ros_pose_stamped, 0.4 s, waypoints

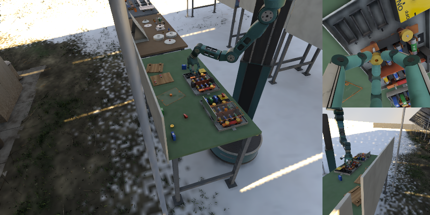R 68 -459 934, 2 14 -99, 18 97 14, 20, tips 0 -18 151, 16 9 151, -15 9 152. Base. Camera 1405 71 1890, -60 -41 -69, -50 86 -9
pose: {position: {x: 0.0676, y: -0.4588, z: 0.9340}, orientation: {x: 0.093, y: 0.993, z: 0.070, w: 0.006}}
gripper: {position: 0.0195}
thumb: {thumb_x: 0.0000, thumb_y: -0.0178, thumb_z: 0.1513}
index: {index_x: 0.0163, index_y: 0.0094, index_z: 0.1513}
middle: {middle_x: -0.0152, middle_y: 0.0088, middle_z: 0.1517}
base: {forward: 0.0000, left: 0.0000, turn_left: 0.000}

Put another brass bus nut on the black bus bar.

pose: {position: {x: 0.0686, y: -0.4606, z: 0.9280}, orientation: {x: 0.092, y: 0.995, z: 0.047, w: 0.008}}
gripper: {position: 0.0048}
thumb: {thumb_x: 0.0000, thumb_y: -0.0075, thumb_z: 0.1465}
index: {index_x: 0.0033, index_y: 0.0004, index_z: 0.1443}
middle: {middle_x: -0.0020, middle_y: -0.0003, middle_z: 0.1444}
base: {forward: 0.0002, left: 0.0000, turn_left: 0.001}
